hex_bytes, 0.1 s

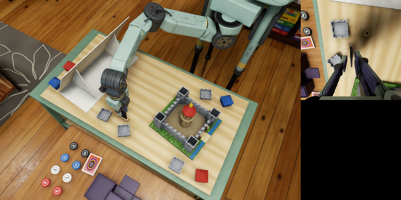R -132 892 432, 0 100 0, 50 0 87, 20. Base. Camera 985, 0 88 48, 100 0 0

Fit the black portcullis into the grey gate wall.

800800800800800800D4F800800800
